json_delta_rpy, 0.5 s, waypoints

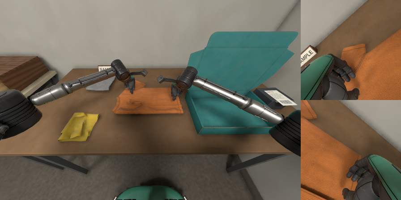R 592 -138 42, -3 -1 -100, 99 -10 -3, 23, tips 15 28 124, 21 66 125, 4 66 125, -13 67 122, -28 69 109. L 651 112 43, -3 0 -100, -100 0 3, 23, tips 15 -28 124, 21 -66 125, 4 -66 125, -12 -66 121, -27 -68 109. Base. Head 0 35. Camera 164 0 452, 70 0 -71, 0 -100 0

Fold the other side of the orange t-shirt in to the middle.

{"right": {"position": {"x": 18.9, "y": 12.2, "z": 31.0}, "rotation": {"roll": -3.0, "pitch": -1.3, "yaw": -2.9}, "thumb": {"thumb_x": 0.0, "thumb_y": 0.1, "thumb_z": 0.0}, "index": {"index_x": -0.2, "index_y": 0.5, "index_z": -0.2}, "middle": {"middle_x": 0.1, "middle_y": 0.7, "middle_z": 0.2}, "ring": {"ring_x": 0.0, "ring_y": 0.1, "ring_z": 0.0}, "little": {"little_x": 0.1, "little_y": 0.0, "little_z": -0.3}}, "left": {"position": {"x": 23.7, "y": 0.3, "z": 31.4}, "rotation": {"roll": 0.0, "pitch": -1.3, "yaw": 0.0}, "thumb": {"thumb_x": -0.1, "thumb_y": 0.7, "thumb_z": 0.0}, "index": {"index_x": 0.0, "index_y": -0.2, "index_z": -0.3}, "middle": {"middle_x": 0.0, "middle_y": 0.1, "middle_z": 0.0}, "little": {"little_x": -0.4, "little_y": 0.5, "little_z": 0.8}}, "base": {"forward": -0.1, "left": 0.2, "turn_left": 0.0}}
